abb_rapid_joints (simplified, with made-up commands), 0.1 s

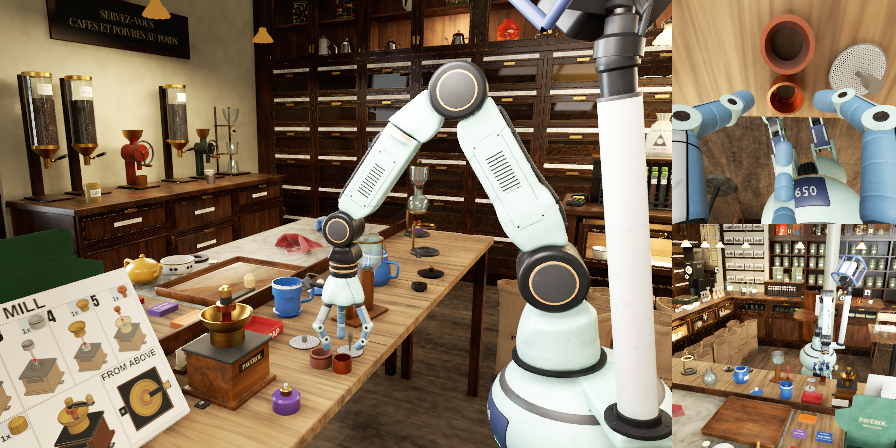R joints 11 14 124 4 33 126, 364 -72 73, 1 1 -100, -77 -64 -1, 59, tips 0 -38 147, 32 19 147, -32 19 147. Torso joints 240. Base. Camera 253 912 536, 12 -97 -20, -99 -12 0
MoveAbsJ [11.0,13.7,124.0,4.3,32.6,125.9], v10, fine, tool0;
g_MoveTo 58.9;
Set_thumb [0.0,-37.7,146.5];
Set_index [32.5,18.7,146.7];
Set_middle [-32.2,18.7,146.6];
Set_torso [239.9];
Set_base [0.0,0.0,0.0];

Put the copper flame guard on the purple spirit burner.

MoveAbsJ [11.3,13.9,123.9,3.6,32.8,130.7], v40, fine, tool0;
g_MoveTo 59.1;
Set_index [32.7,18.3,146.7];
Set_middle [-32.7,19.1,146.7];
